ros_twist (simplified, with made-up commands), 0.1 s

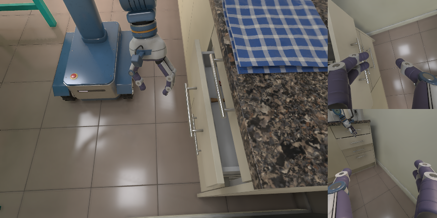R 603 -330 197, 46 85 -24, 88 -48 -1, 126, tips 0 -75 146, 12 74 147, -12 74 147. L 656 436 157, 39 9 -92, -27 -94 -21, 55, tips 0 37 145, 12 -36 146, -12 -36 146. Camera 948 457 602, -44 1 -90, 3 100 -1

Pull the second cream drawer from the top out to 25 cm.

right_twist: {linear: {x: 0.000, y: 0.000, z: 0.000}, angular: {x: 0.00, y: 0.00, z: 0.00}}
right_gripper: {position: 0.126}
right_thumb: {thumb_x: 0.000, thumb_y: 0.000, thumb_z: 0.000}
right_index: {index_x: 0.000, index_y: 0.000, index_z: 0.000}
right_middle: {middle_x: 0.000, middle_y: 0.000, middle_z: 0.000}
left_twist: {linear: {x: 0.027, y: 0.072, z: -0.072}, angular: {x: 0.39, y: 0.25, z: 0.46}}
left_gripper: {position: 0.062}
left_thumb: {thumb_x: 0.000, thumb_y: 0.000, thumb_z: 0.000}
left_index: {index_x: 0.000, index_y: 0.000, index_z: 0.000}
left_middle: {middle_x: 0.000, middle_y: 0.000, middle_z: 0.000}
